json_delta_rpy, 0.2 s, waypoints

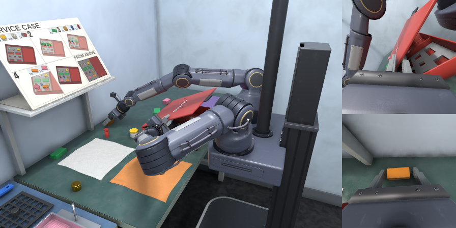R 804 5 20, 72 6 -69, 9 -100 0, 78. L 388 60 135, 0 -100 0, -71 0 -71, 16. Base. Camera -101 1014 657, 41 -81 -42, -90 -44 -3

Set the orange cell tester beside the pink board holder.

{"right": {"rotation": {"roll": -0.2, "pitch": 0.1, "yaw": -0.4}, "grip": 0.68}, "left": {"position": {"x": -0.3, "y": 0.4, "z": 0.9}, "rotation": {"roll": 0.0, "pitch": 0.1, "yaw": 0.0}}, "base": {"forward": 0.0, "left": -0.2, "turn_left": 0.0}}
